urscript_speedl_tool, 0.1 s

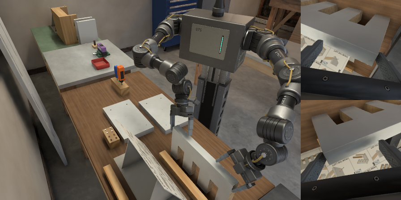R 141 729 753, -2 87 -50, 58 -40 -71, 110. L 294 731 506, -45 87 22, 37 40 -84, 110. Base. Camera 937, -1 59 81, 100 1 0

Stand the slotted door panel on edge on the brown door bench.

speedl(in_tool([-0.002, -0.025, -0.014, 0.00, 0.00, 0.00]), a=5) # right
rq_move(0) # right
speedl(in_tool([0.001, 0.025, -0.015, 0.00, 0.00, 0.00]), a=5) # left
rq_move(0) # left
set_base([0.000, 0.000, 0.00])
